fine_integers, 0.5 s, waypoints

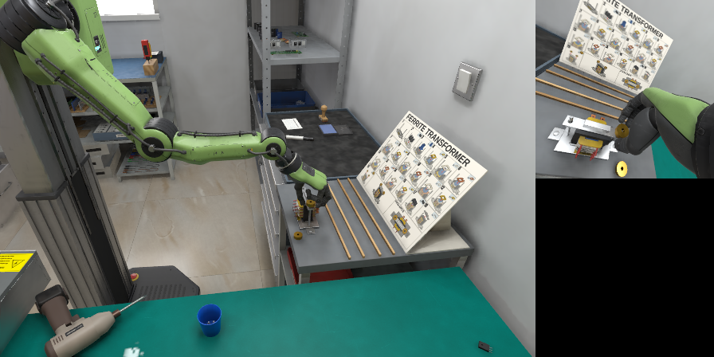R 680 -196 948, 3 6 -100, 98 -19 2, 28, tips 14 23 125, 24 67 126, 6 66 125, -10 37 63. Base. Camera 511 -952 1519, 5 84 -54, 100 -6 -1
67998,-19644,94783,-24007,-19748,-970,2846,1405,2312,12458,2426,6702,12571,624,6614,12483,-970,3743,6282,0,0,0

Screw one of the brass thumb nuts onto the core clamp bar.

67779,-18346,94763,-23649,-20155,-961,3155,1484,2346,12457,2325,6940,12568,625,7004,12584,-970,4021,6615,2,0,-3
